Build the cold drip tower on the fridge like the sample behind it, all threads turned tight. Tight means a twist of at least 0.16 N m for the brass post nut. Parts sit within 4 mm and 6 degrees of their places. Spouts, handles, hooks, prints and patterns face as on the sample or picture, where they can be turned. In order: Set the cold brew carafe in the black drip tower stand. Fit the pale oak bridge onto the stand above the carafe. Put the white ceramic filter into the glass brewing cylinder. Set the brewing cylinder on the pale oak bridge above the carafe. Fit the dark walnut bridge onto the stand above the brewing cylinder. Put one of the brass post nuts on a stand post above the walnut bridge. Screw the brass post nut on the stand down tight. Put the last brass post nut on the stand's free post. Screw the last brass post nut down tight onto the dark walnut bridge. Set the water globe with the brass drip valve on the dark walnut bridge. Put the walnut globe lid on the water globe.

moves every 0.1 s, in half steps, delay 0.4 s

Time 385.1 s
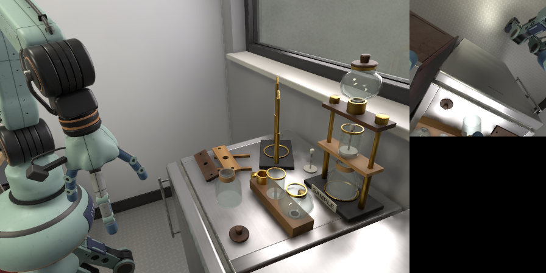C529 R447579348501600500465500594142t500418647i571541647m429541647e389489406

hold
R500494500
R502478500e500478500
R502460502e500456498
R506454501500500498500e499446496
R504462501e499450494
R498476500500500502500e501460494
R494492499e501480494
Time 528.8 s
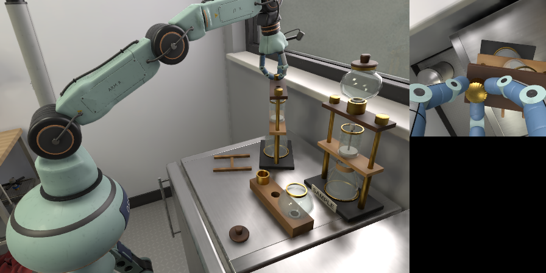C529 R560569483518598509428519433021t500480647i515509646m484509646e473526440

Rt500494500i506503501m495503500
Rt500497500
hold
hold
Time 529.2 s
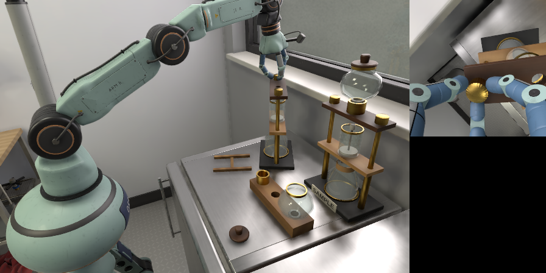C529 R560569483517598510422520440026t500478647i517510646m482510646e473526440

Ri501500500
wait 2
R500498500491456495500
R502498500483410492500
R502498500480396491500
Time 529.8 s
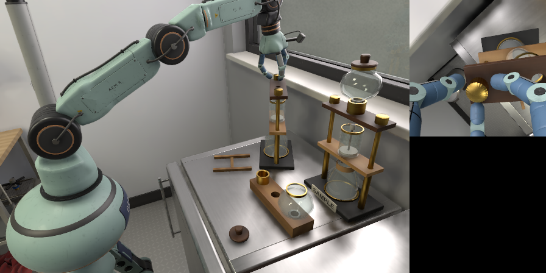C529 R560568483517598510422520440036t500474647i522513647m477513646e473526439

R502498500480394491500
R500496500480392491500
R500498500481392493500
R500498500480392491500
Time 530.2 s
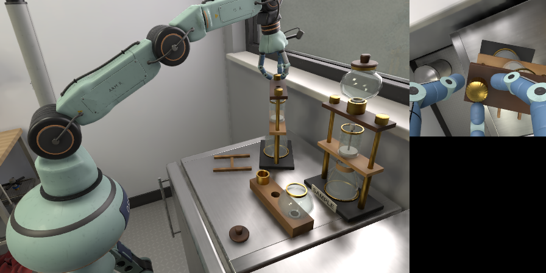C529 R560568483518598509456516412036t500474647i523513647m477513646e473527440

R502502500480392491500
R500498500480392491500
R500502500481394493500
R500500502480392491500
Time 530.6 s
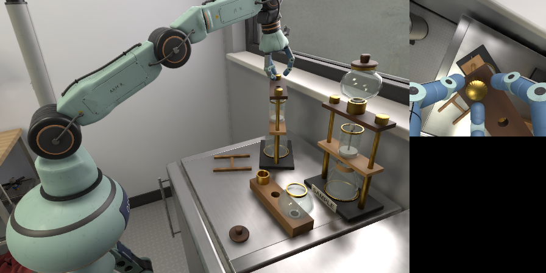C529 R560568483517598509536503407036t500474647i523513647m477513646e474529440

R500500502480392491500
R500498500480394491500
R500500500480392491500
R500500500480392491500
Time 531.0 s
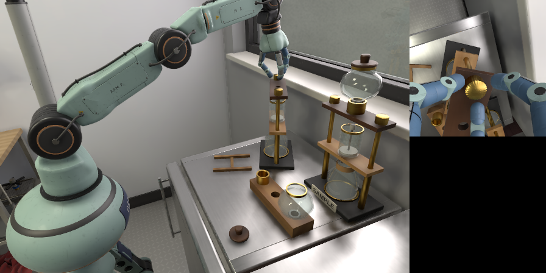C529 R560567483517598509592487463036t500474647i523513647m477513646e474529440

R500500500480392491500
R500500500480392491500
R498500500480394491500
R498500500479392491500
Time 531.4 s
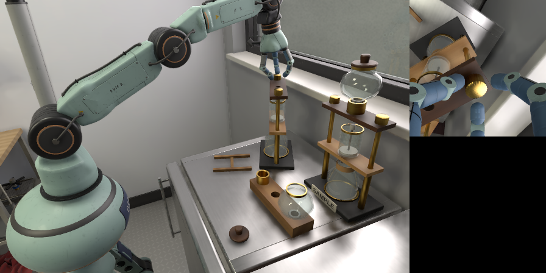C529 R560567483518598510588480543036t500474647i523513647m477513646e474529440

R498500500479392491500
R500502502480392491500
R500500500480392491500
R500500498480394491500
